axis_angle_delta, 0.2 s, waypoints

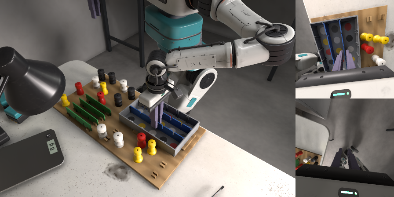R 319 -269 210, 0 0 -100, -84 -54 0, 24. L 349 373 46, 0 0 -100, 93 36 0, 13. Base. Camera 637 828 669, -36 -64 -68, -87 49 -1

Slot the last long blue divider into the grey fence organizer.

right position: 0.0 0.0 0.0
left position: 0.0 0.0 0.4; rotation: -0.88 -0.08 -0.47 0.1
base: 0.0 0.0 0.0
